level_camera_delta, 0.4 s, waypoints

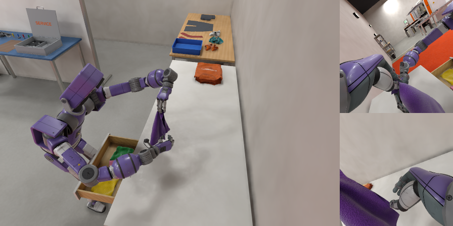R -8 936 843, 2 31 95, 100 0 -2, 21, tips 15 29 125, 21 65 125, 4 65 126, -13 65 122. L -44 763 903, -9 94 -33, 25 34 91, 0, tips 13 -43 125, 22 -49 125, 7 -54 128, -12 -47 122. Base. Camera 1956, 1 66 75, 100 -2 0

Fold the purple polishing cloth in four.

R501505515500500500501t500500500i500500500m500500499r500500500 L500500500t506463479i496522488m497515492r500500500 B500500500
